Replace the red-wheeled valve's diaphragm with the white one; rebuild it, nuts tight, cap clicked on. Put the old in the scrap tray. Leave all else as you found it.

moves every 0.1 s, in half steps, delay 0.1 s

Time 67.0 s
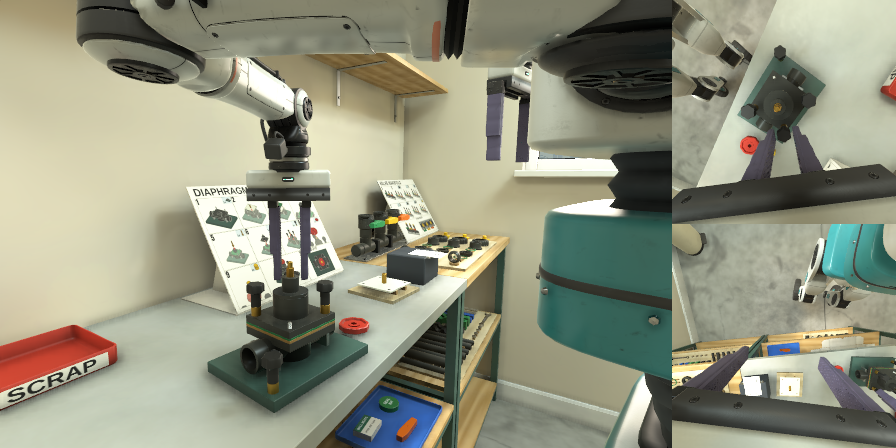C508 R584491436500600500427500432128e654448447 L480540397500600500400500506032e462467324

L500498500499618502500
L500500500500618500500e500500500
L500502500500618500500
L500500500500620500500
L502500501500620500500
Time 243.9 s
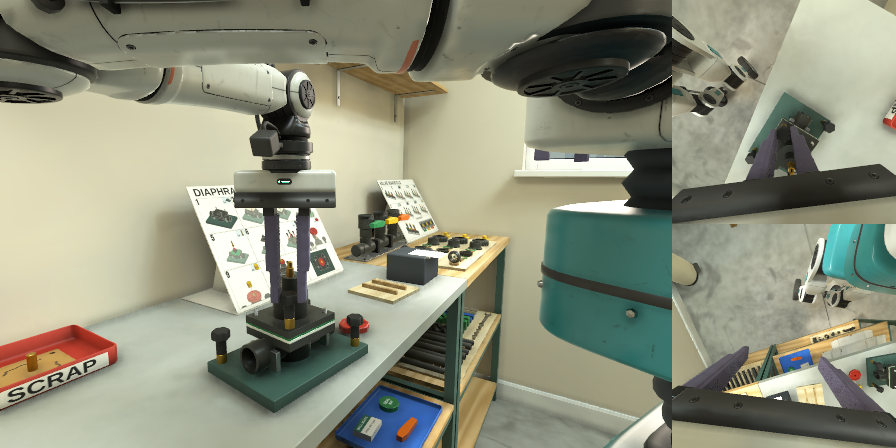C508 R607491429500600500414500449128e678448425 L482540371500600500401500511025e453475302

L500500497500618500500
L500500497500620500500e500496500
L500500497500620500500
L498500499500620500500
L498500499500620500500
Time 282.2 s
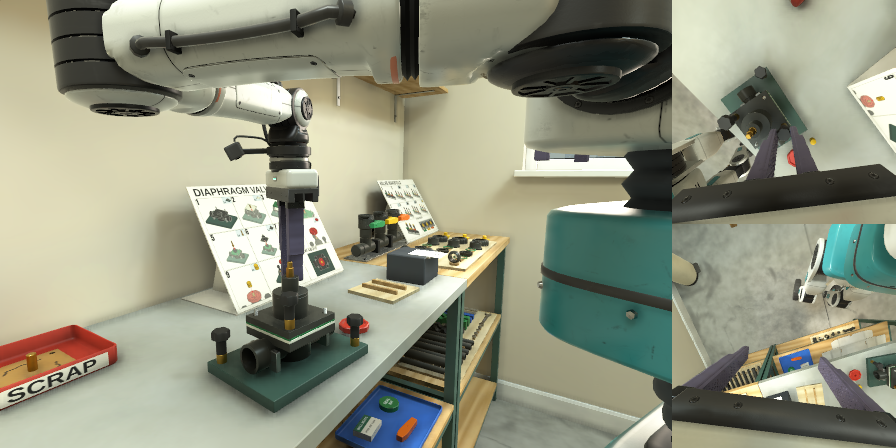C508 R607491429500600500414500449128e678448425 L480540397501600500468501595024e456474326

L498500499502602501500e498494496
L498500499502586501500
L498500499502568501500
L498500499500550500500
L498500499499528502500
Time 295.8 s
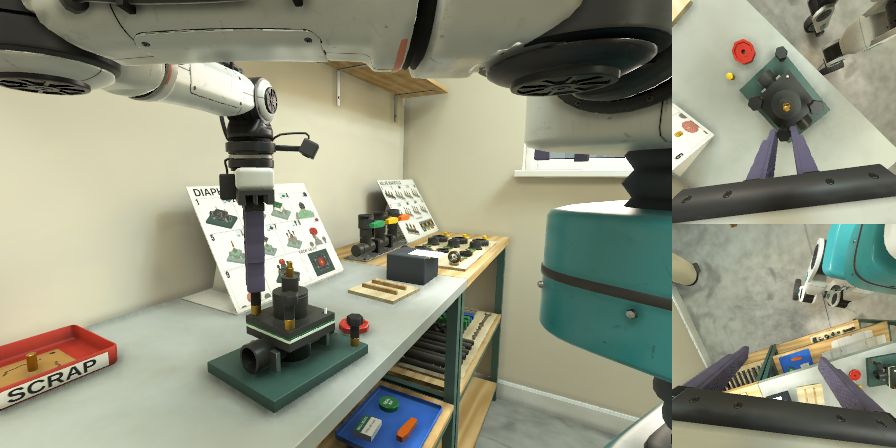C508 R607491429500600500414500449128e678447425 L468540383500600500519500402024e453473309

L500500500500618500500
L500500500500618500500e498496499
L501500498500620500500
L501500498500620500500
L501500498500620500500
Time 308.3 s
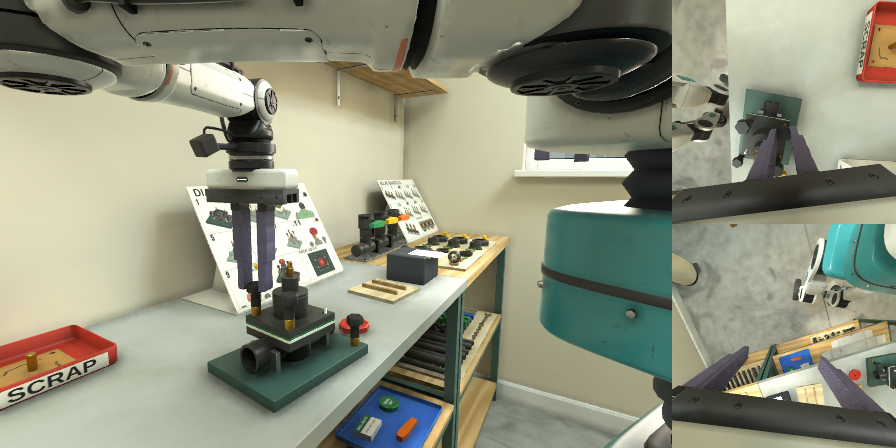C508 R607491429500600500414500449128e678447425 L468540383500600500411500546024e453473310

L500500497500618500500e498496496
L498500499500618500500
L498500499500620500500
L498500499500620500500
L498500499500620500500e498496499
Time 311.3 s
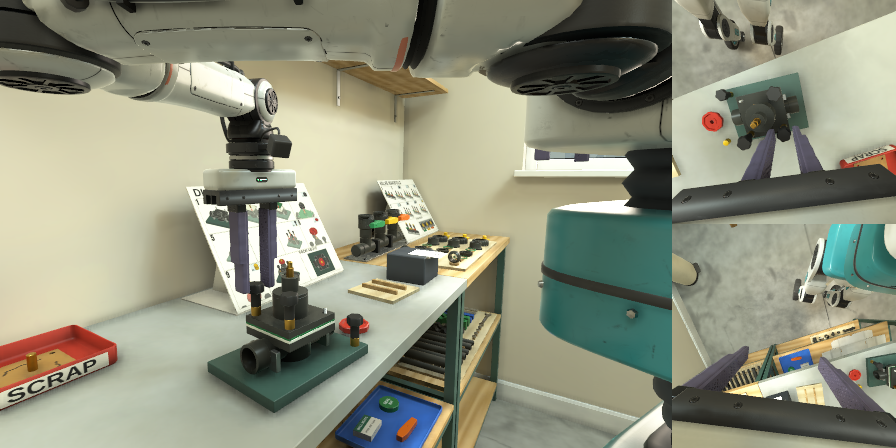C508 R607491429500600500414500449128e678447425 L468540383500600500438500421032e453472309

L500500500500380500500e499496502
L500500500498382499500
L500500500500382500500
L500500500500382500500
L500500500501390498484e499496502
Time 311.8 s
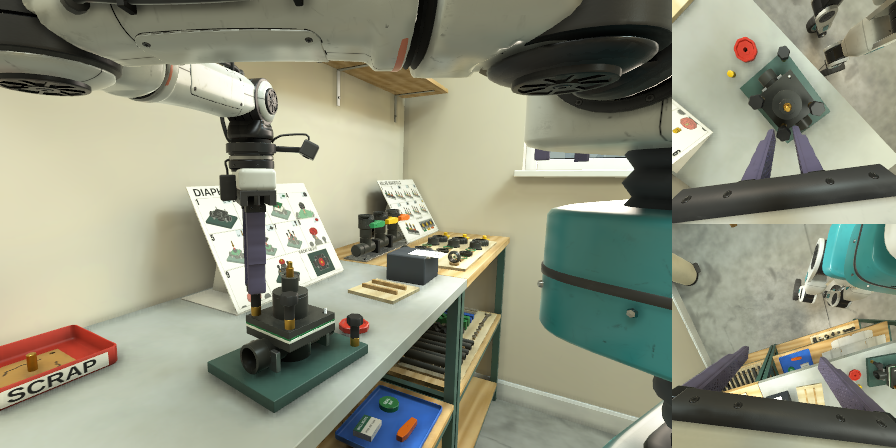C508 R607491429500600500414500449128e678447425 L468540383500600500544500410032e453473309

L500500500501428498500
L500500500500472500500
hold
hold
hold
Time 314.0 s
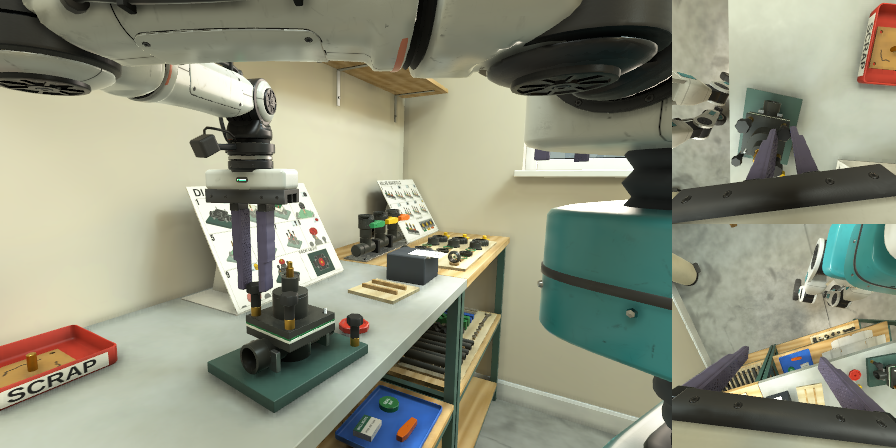C508 R607491429500600500414500449128e678447425 L468540383501600500410500544024e453473309

L500500497502618501500
L498500499500618503500e499496502
L498500499500616503500
L498500499502602501500
L498500499502586501500
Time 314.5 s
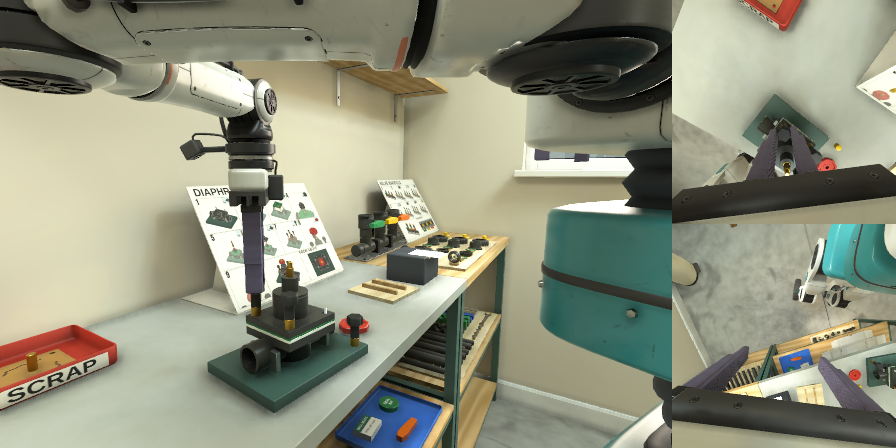C508 R607491429500600500414500449128e678447425 L468540383500600500496500600025e453472310

L501500498500566500500
L501500498500548500500
L501500498500528500500
hold
hold
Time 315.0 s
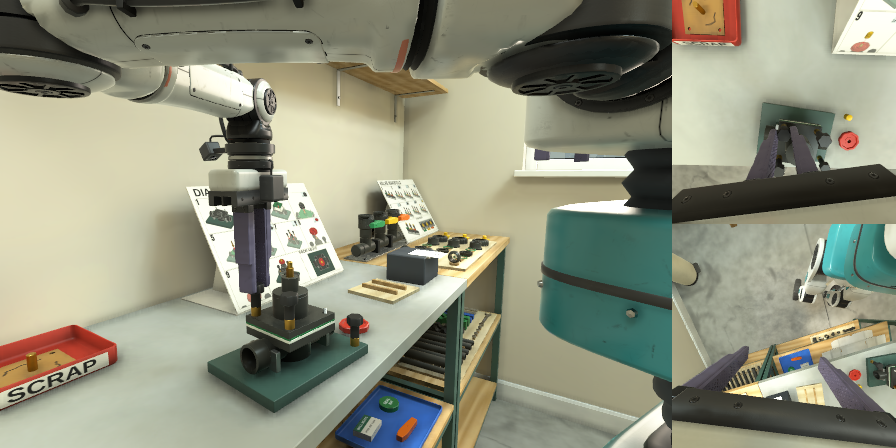C508 R607491429500600500414500449128e678447425 L468540383500600500539500592024e453473309

L501500498499504502510
hold
hold
hold
hold
hold
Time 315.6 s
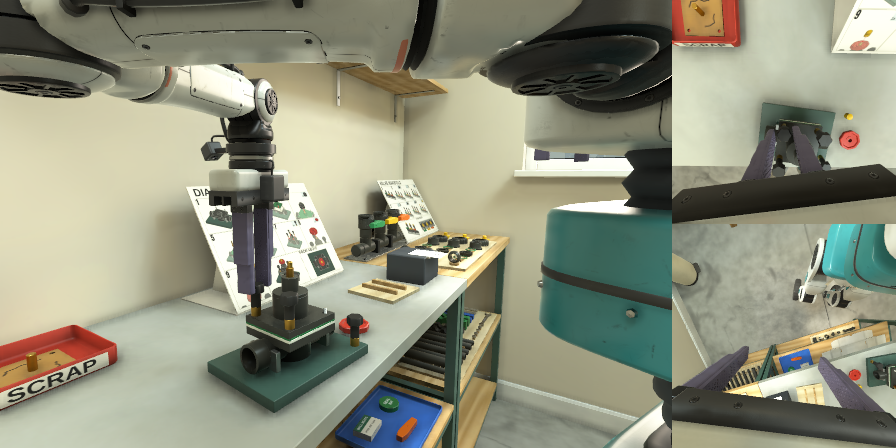C508 R607491429500600500414500449128e678447425 L468540383500600500540500592034e453473309

L499498502500500500500
L498480499500492500500
L500460500500482500500
Re500500500 L500438500500466500500e500472503
L504424501498454499500
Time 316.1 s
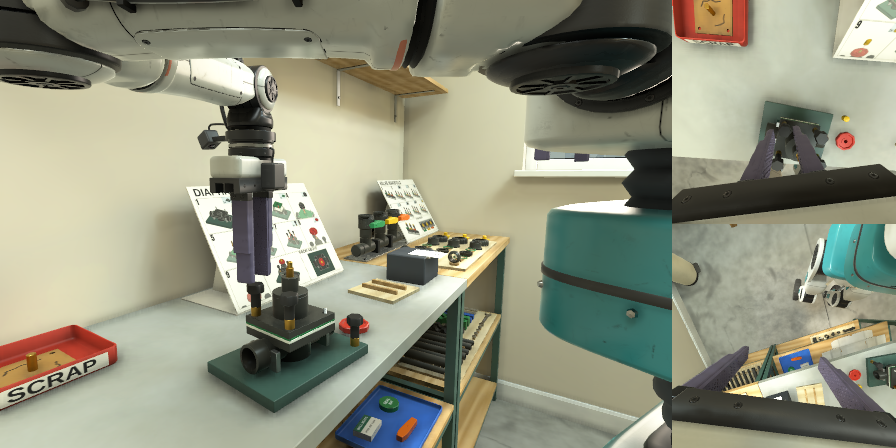C508 R607491429500600500414500449128e678447425 L468534383500600500532500595034e453472309

L517434504498448499500
L533456506500448500500
L557482512500448500500
L577500516500446500500
L590512519500442500500e508492545
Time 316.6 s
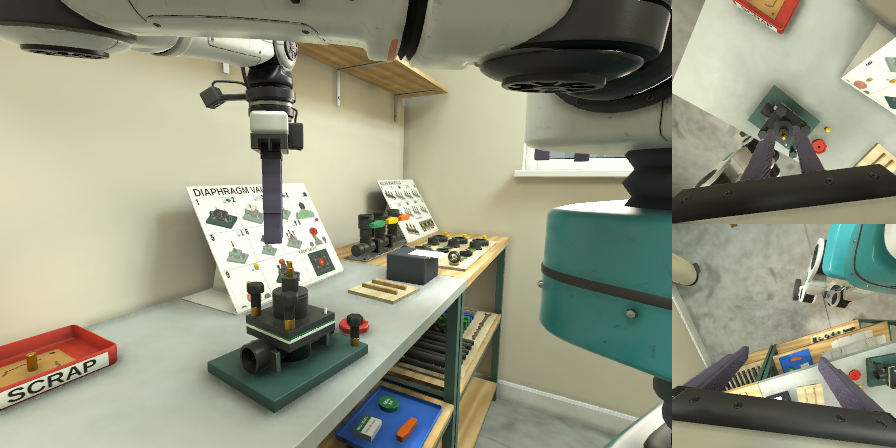C508 R607491429500600500414500449128e678447425 L477522385500600500483500599034e453466314

L593518518501438498500e511494550
L587526516500436497500e513500551
L574538513500436497500e512508546
L560550512501436498500e513512541
L547562509500436500500
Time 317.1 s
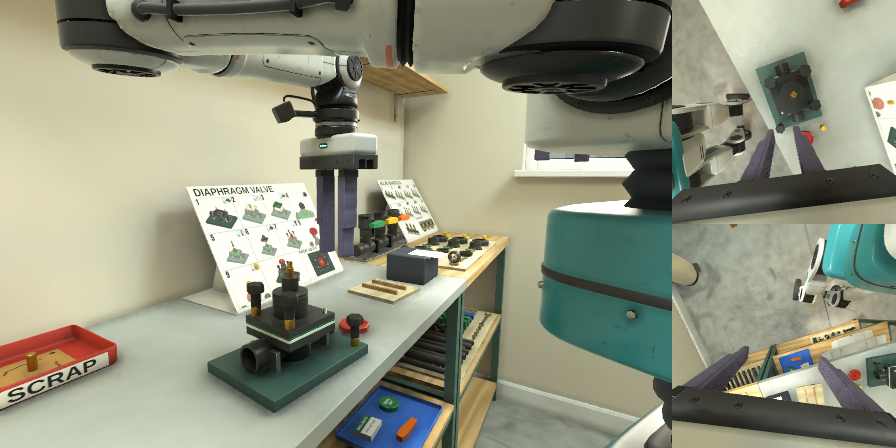C508 R607491429500600500414500449128e678447425 L500529390500600500432500573034e456466327

L529574505500436497500
L517580504501440498500
L507570501500452500500
L503552500500466500500
L500534500501478498500
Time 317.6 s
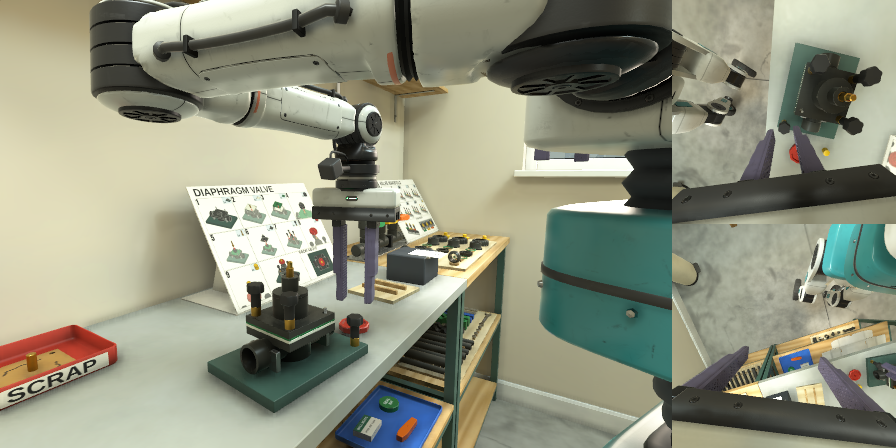C508 R607491429500600500414500449128e678447425 L506548391500600500404500530034e458474333

L499520502501488498500
hold
L500502500
hold
hold
L498510499500498500500
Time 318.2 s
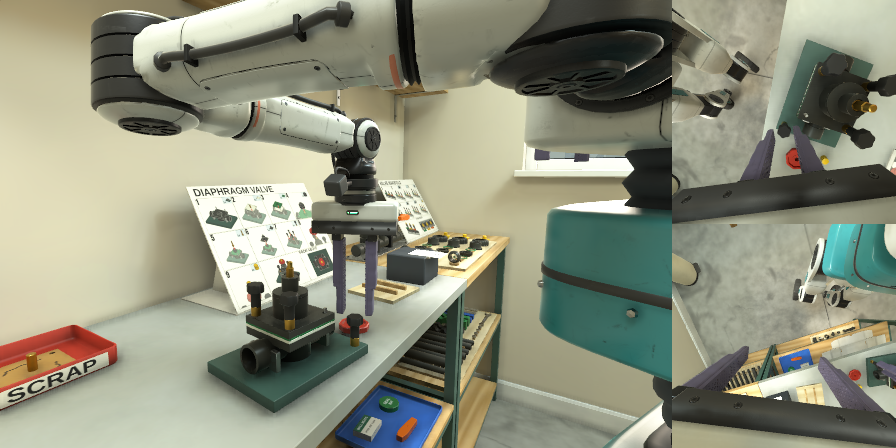C508 R607491429500600500414500449128e678447425 L506552391500600500402500522034e458476333

L500520500500496500500
L500520500
L500512500500500500481
L501506498
hold
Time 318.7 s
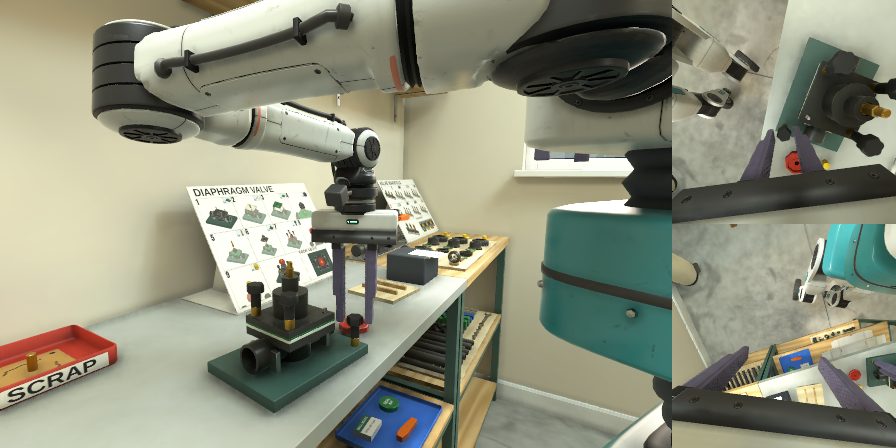C508 R607491429500600500414500449128e678447425 L506556391500600500402500520034e458478333

hold
hold
hold
L499498502500498500500
L499486502500488500500
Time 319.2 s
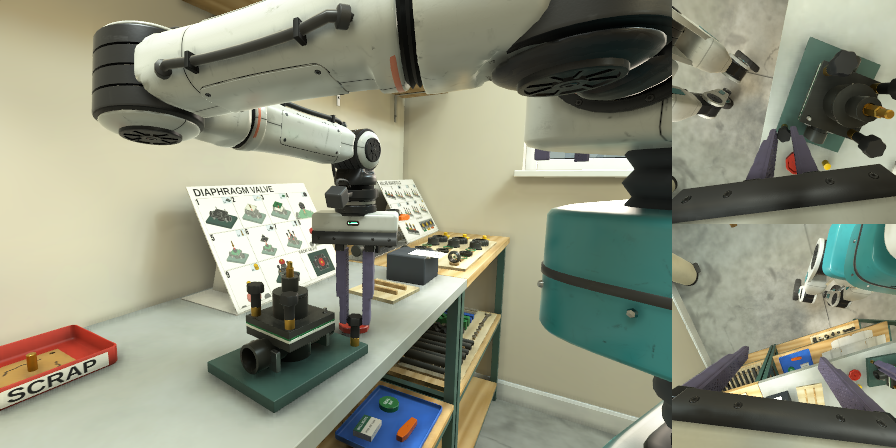C508 R607491429500600500414500449128e678447425 L506556391500600500402500520024e458478333

L500472500500472500500
L501456498500444500500e497474497
L500444500500418500500
L500434500500402500500
L500432500498396499500
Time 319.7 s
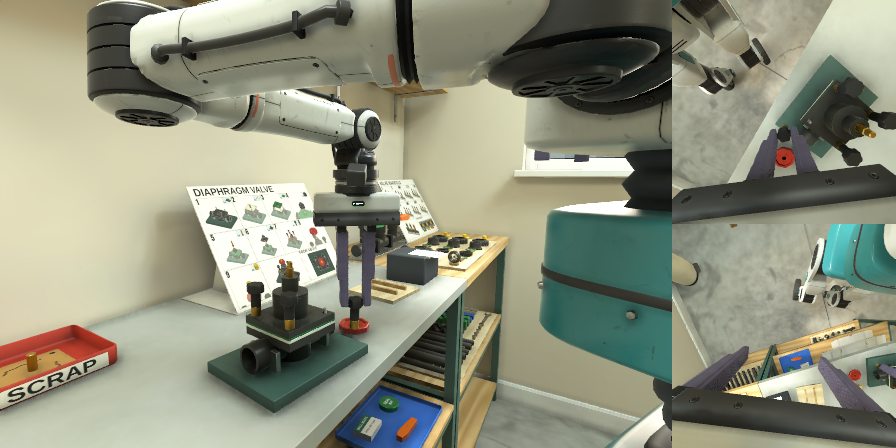C508 R607491429500600500414500449128e678448425 L506547391500600501402500480024e458474332

L494436498498392499500
L485446493498392499500e496470486
L469462485500392500500e490474468
L452480480500392500500e485488455
L452500480498396499500e485502455
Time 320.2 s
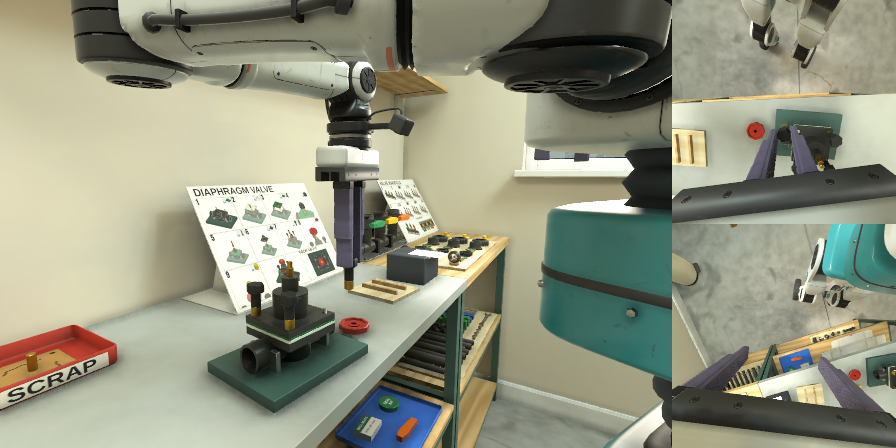C508 R607491429500600500414500449128e678447425 L502531389500600500464500407024e457467329

L461514484498404499500e491504467
L478526490499420502500
L493528497500438503500
L498522499502460501500
L500514500501478498500
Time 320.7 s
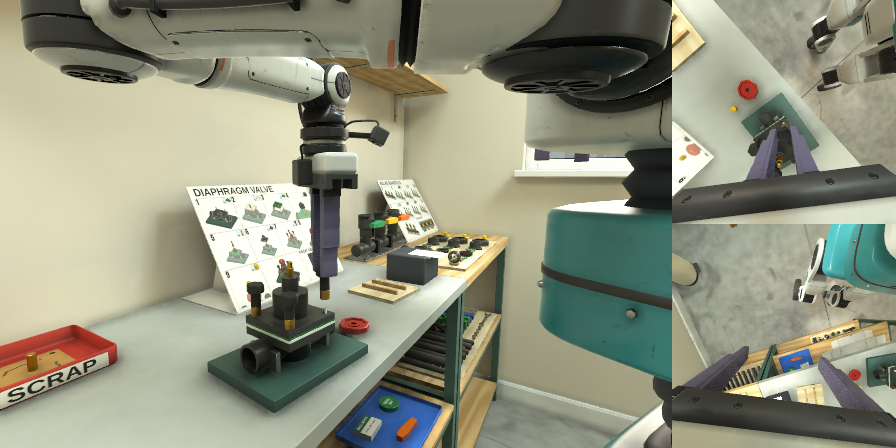C508 R607491429500600500414500449128e678447425 L494535385500600500543500410024e454468322

L500508500500490500500
L500502500500496500500
hold
hold
L502502501
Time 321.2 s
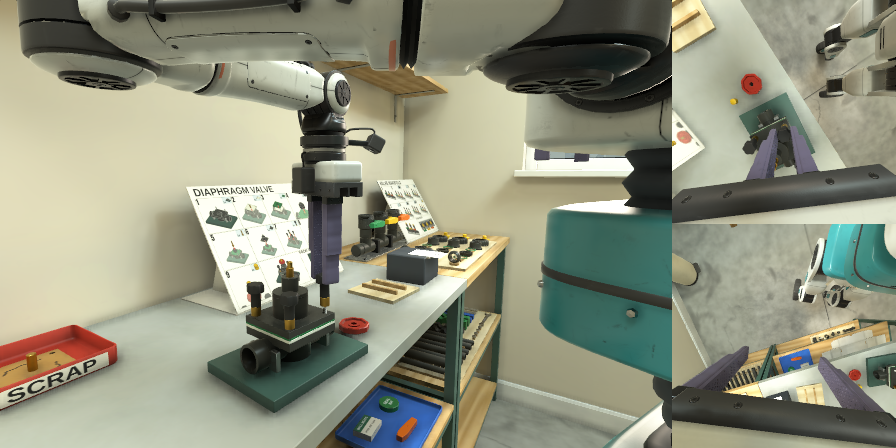C508 R607491429500600500414500449128e678447425 L494537385500600500553500415024e454469321

L500504503
L500506503
L500508500
L500508500
L500506500
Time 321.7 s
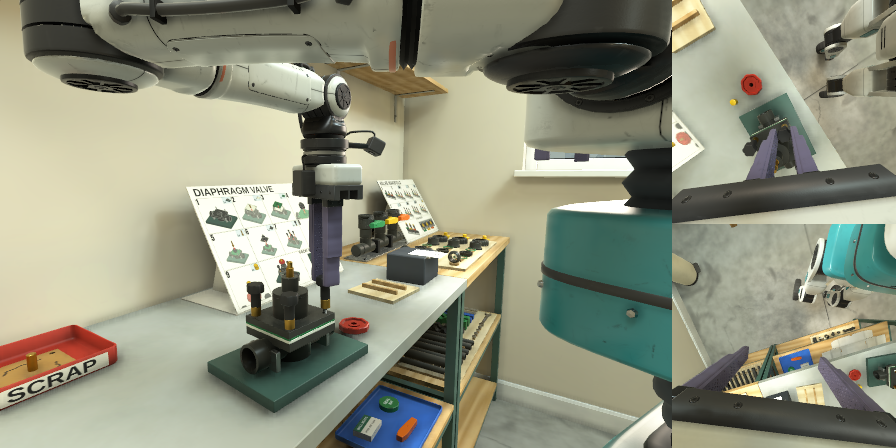C508 R607491429500600500414500449128e678447425 L494538386500600500553500415024e454470322

L500504500
hold
hold
hold
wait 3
L498502499500550500500
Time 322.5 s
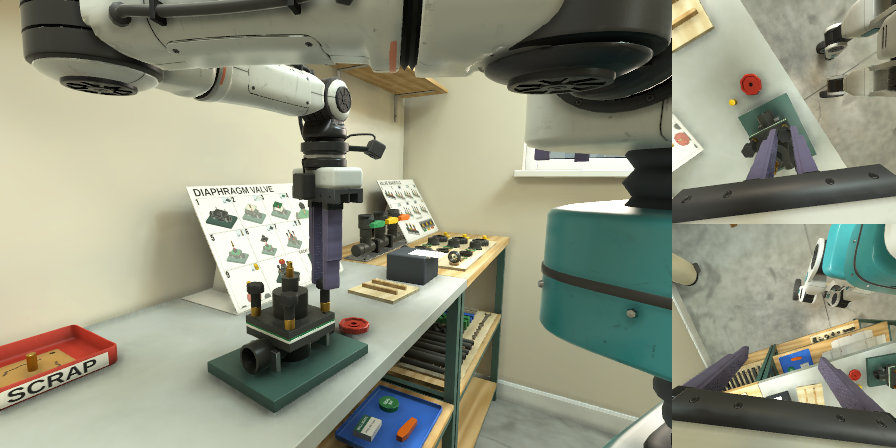C508 R607491429500600500414500449128e678447425 L494539386500600500553500415024e454470322

L498502499500600500500
L498502499500618500500e502498501
L498502499500618500500
L498502499499618502500
L497502500499620502500e500500503
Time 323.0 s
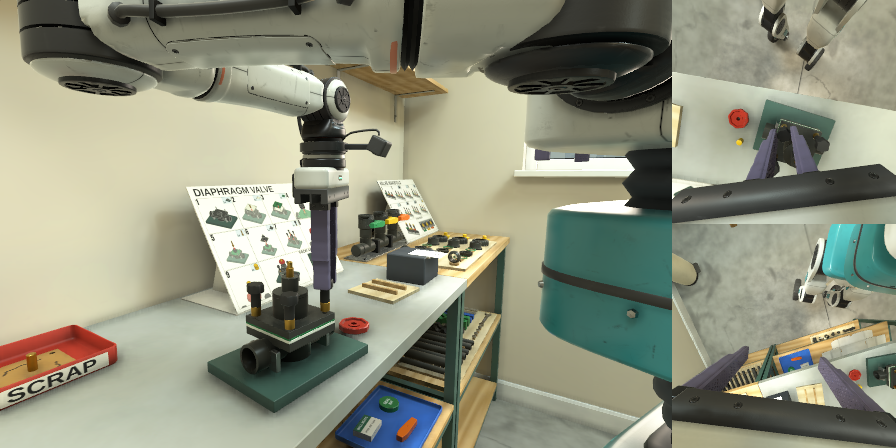C508 R607491429500600500414500449128e678447425 L494539385500600500464500407024e454470321

L497502500500620500500
L499502502502620501500
L499502502502620501500e502496501
L499502502502620501500
L499502502502618501500
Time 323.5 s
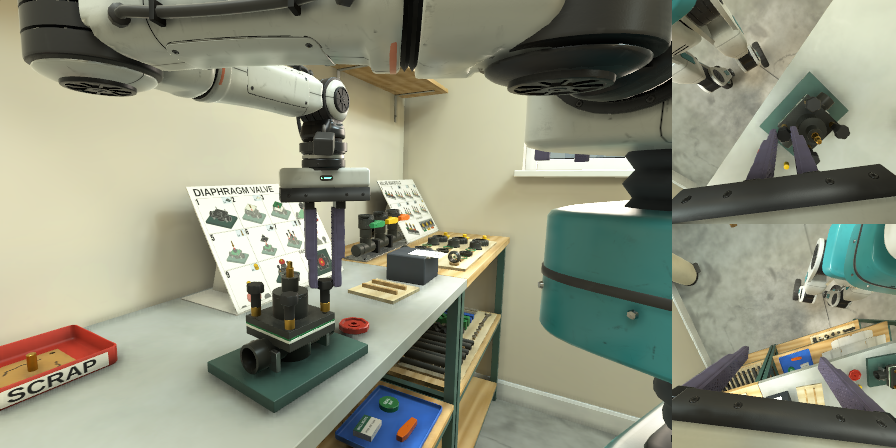C508 R607491429500600500414500449128e678448425 L494539385501600500400501492024e454470321

L499502502502618501500
L500502500502620501500e500498500
L500502500502620501500
L500502500502620501500
L500502500502620501500
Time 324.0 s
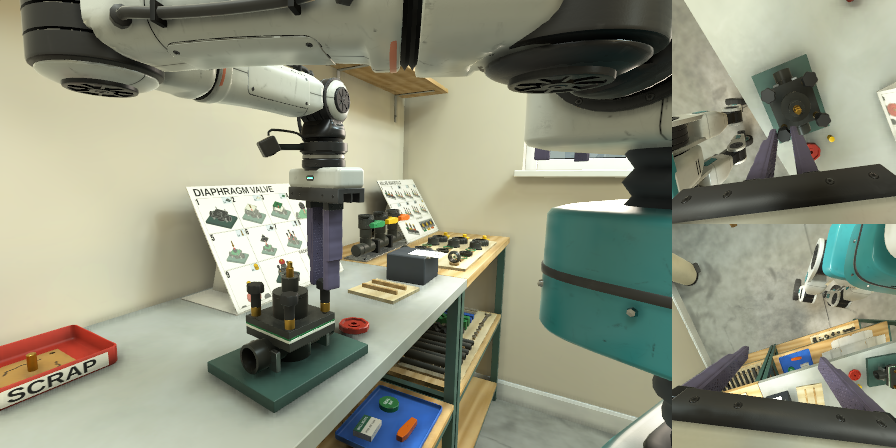C508 R607491429500600500414500449128e678447425 L494539385500600499449501586024e454470322

L500502500503620500500e501498498
L500502500501620498500
L500502500500620500500
L500502500502620501500
L500502500501620498500e498498493
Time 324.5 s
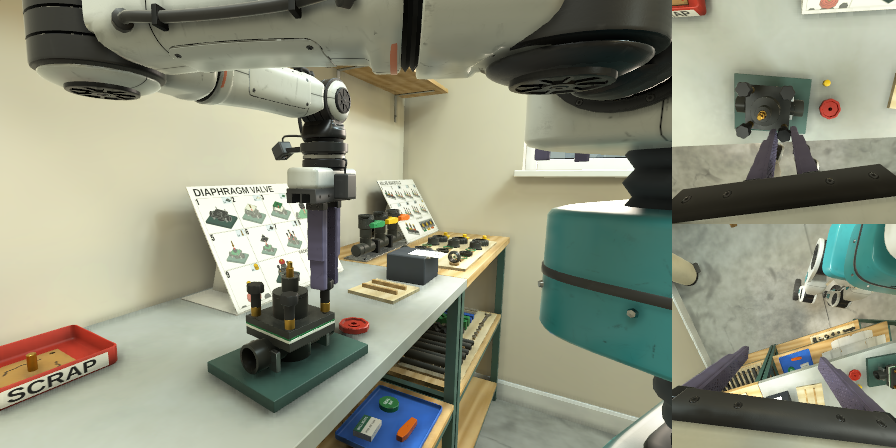C508 R607491429500600500414500449128e678447425 L494540386500600499555501583024e454471322

L501502498501618498500
L501502498500618500500
L500502500500612500510
L498502499500570500508
L498502499500514500500
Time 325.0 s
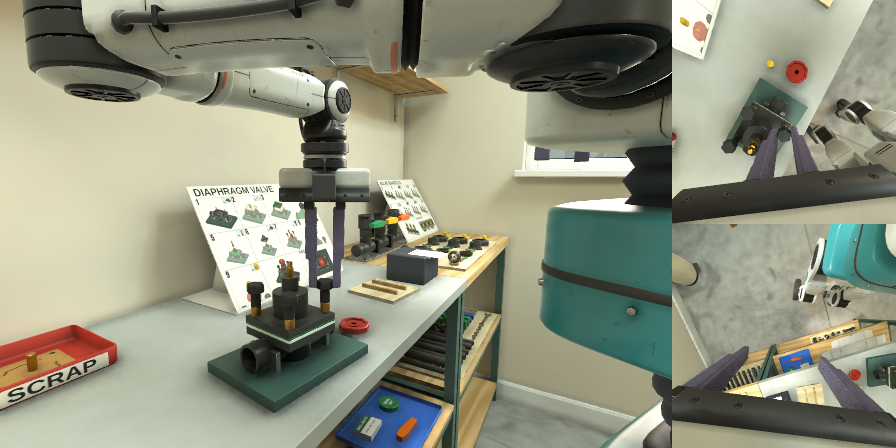C508 R607491429500600500414500449128e678447425 L494540386500600500600500494024e454471322

Re498500499 L500500500501452498500e500494497
L502498501501406498500
L501498498500386500500
L500500500500382500500
L500500500500380500500e500498500
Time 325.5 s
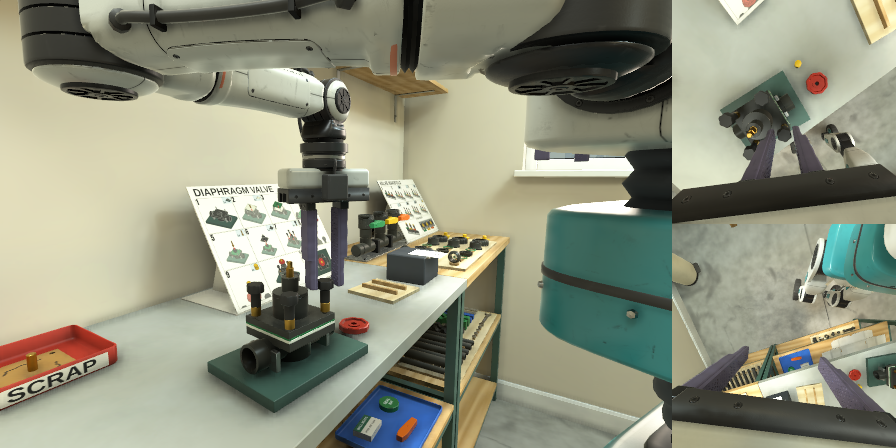C508 R607491429500600500414500449128e678447425 L494540385500600500583500556032e454471321

Re499506504 L500500500498380499500
L500500500500382500500
L500500500500382500500e502494501
L500500500500380500500
L500500500500380500500
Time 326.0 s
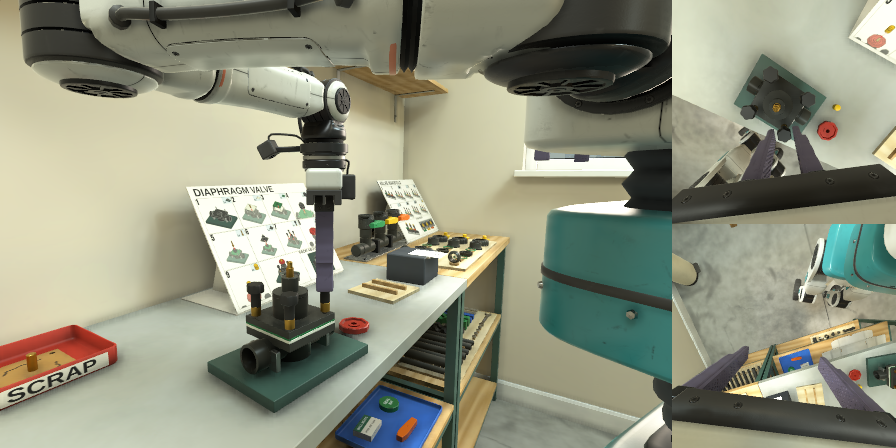C508 R607491429500600500414500449128e678448425 L494540385500600500486500599032e454471321

L500500500500382500500
L500500500500382500500
L500500500500382500500e500494500
L500500500501382498500
L500500500501380498500
